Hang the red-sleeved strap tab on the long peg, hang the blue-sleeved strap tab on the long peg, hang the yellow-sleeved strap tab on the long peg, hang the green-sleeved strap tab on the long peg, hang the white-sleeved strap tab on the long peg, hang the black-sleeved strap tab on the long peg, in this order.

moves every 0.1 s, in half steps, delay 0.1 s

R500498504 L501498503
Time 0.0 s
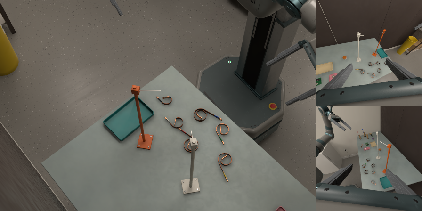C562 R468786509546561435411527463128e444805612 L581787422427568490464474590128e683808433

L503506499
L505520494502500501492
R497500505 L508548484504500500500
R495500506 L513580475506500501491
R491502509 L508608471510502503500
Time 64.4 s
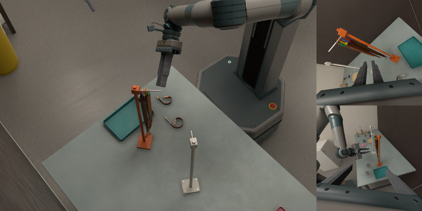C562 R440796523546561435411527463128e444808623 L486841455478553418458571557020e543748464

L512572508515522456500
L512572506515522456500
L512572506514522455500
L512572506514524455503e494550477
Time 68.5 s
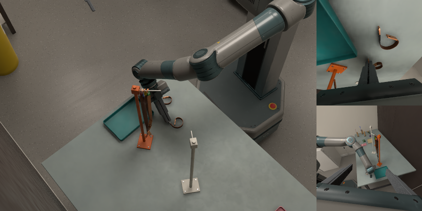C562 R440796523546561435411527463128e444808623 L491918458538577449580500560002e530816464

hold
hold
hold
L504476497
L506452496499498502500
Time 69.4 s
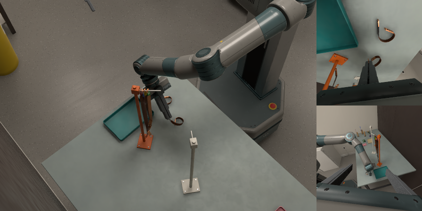C562 R440796523546561435411527463128e444808623 L492908457535579449576507564002e531809459

L513416496488464532500
L513416496487464534500
L514418494487464534500
L514418494488464532500
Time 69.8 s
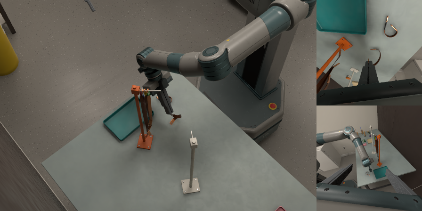C562 R440796523546561435411527463128e444808623 L494895457531581450560524576002e536798452

L513418491488462532500
L513418491488462532500
L513418488487462534500
L513420488487464534500e531440478
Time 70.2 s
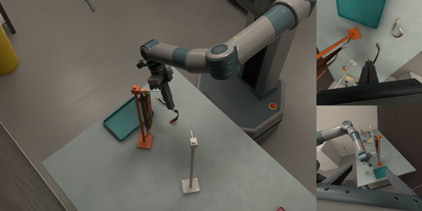C562 R440796523546561435411527463128e444808623 L496882456526583451538538584002e541789447

L512420486487464534500
L513422484488464532500
L511422483488464532500
L512422481488464532500
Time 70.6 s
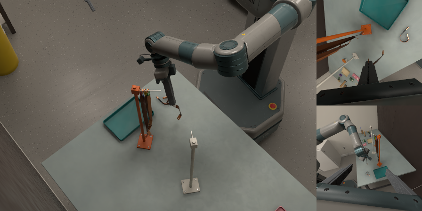C562 R440796523546561435411527463128e444808623 L497870453520584449512549586002e547779443

L510422480487464534500
L511422479487464534500
L510422476487464534500
L510424476488464532500
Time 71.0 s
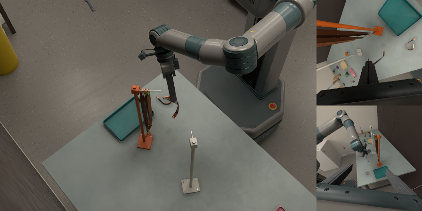C562 R440796523546561435411527463128e444808623 L498858450515584447486555583002e553771440

L509424473488462532500
L510426471486462531500
L509424469485464533500
L509426469487464534500e531460496
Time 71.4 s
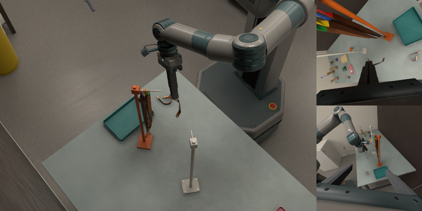C562 R440796523546561435411527463128e444808623 L500846446511582444460555573002e558764438

L509426469487464534500
L507426468487464534500
L507426468487464534500
L506426467485464533500
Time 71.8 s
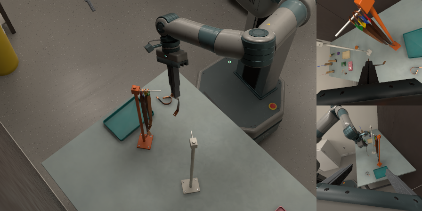C562 R440796523546561435411527463128e444808623 L500835441507580440437550559002e564758437

L505426464485464533500
L503426463485464533500e521454511
L500426464487464534500e520444519
L497426467487464534500e515446523
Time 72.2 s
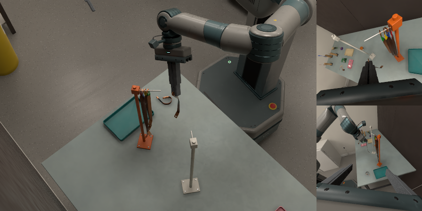C562 R440796523546561435411527463128e444808623 L501824436506576435419541541002e568753437

L493430470489468530500e509462518
L489438474489472526500e501476516
L480452478493480519500
L471466486494486512500
